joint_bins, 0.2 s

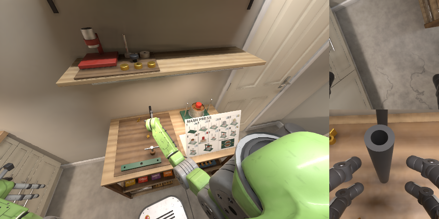R joints -12 -1 36 64 144 70 -84, 666 -133 948, 66 -11 -75, -16 -99 0, 53, tips 19 -34 147, 18 35 147, -18 35 147, -18 -35 147. L joints 50 -5 62 65 136 140 139, 421 540 1076, 27 6 -96, -49 -85 -19, 126, tips 18 74 147, 18 -74 147, -18 -74 147, -18 74 147. Torso joints 829. Base. Head -21 46. Camera 109 -27 1676, 65 -25 -72, -36 -93 0

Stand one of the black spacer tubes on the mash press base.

128 128 128 128 128 128 128 105 128 129 128 128 127 128 128 127 128 128 129 128 128 128 128 128 128 128 128 255 128 128 128 128 128 128 128 128 128 128 128 128 128 128 128 128 128 128
